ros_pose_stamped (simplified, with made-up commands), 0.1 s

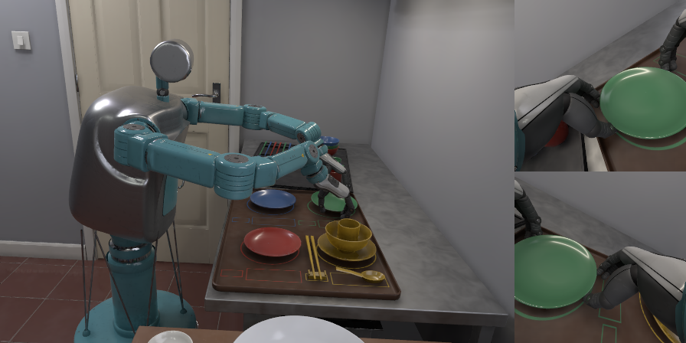R 681 -108 26, 1 24 -97, 97 -22 -5, 46, tips 19 16 124, 22 77 125, 4 78 125. L 702 47 24, -6 -27 -96, -100 3 5, 49, tips 18 -14 125, 21 -78 125, 4 -79 125. Base. Camera 469 -1244 553, -2 94 -34, 100 4 3
right_pose: {position: {x: 0.6810, y: -0.1083, z: 0.0264}, orientation: {x: -0.778, y: -0.616, z: -0.079, w: 0.094}}
right_gripper: {position: 0.0461}
right_thumb: {thumb_x: 0.0191, thumb_y: 0.0164, thumb_z: 0.1242}
right_index: {index_x: 0.0215, index_y: 0.0769, index_z: 0.1253}
right_middle: {middle_x: 0.0040, middle_y: 0.0782, middle_z: 0.1253}
left_pose: {position: {x: 0.7020, y: 0.0474, z: 0.0237}, orientation: {x: 0.691, y: -0.709, z: 0.077, w: 0.116}}
left_gripper: {position: 0.0490}
left_thumb: {thumb_x: 0.0177, thumb_y: -0.0145, thumb_z: 0.1249}
left_index: {index_x: 0.0209, index_y: -0.0783, index_z: 0.1254}
left_middle: {middle_x: 0.0042, middle_y: -0.0787, middle_z: 0.1251}
base: {forward: 0.0000, left: 0.0000, turn_left: 0.000}

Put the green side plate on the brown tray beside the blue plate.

right_pose: {position: {x: 0.6802, y: -0.1127, z: 0.0356}, orientation: {x: -0.778, y: -0.616, z: -0.080, w: 0.093}}
right_gripper: {position: 0.0467}
right_thumb: {thumb_x: 0.0194, thumb_y: 0.0160, thumb_z: 0.1242}
right_index: {index_x: 0.0212, index_y: 0.0773, index_z: 0.1253}
right_middle: {middle_x: 0.0040, middle_y: 0.0784, middle_z: 0.1253}
left_pose: {position: {x: 0.7023, y: 0.0527, z: 0.0322}, orientation: {x: 0.691, y: -0.709, z: 0.077, w: 0.116}}
left_gripper: {position: 0.0497}
left_thumb: {thumb_x: 0.0176, thumb_y: -0.0136, thumb_z: 0.1246}
left_index: {index_x: 0.0215, index_y: -0.0787, index_z: 0.1254}
left_middle: {middle_x: 0.0042, middle_y: -0.0788, middle_z: 0.1251}
base: {forward: 0.0000, left: 0.0002, turn_left: 0.000}
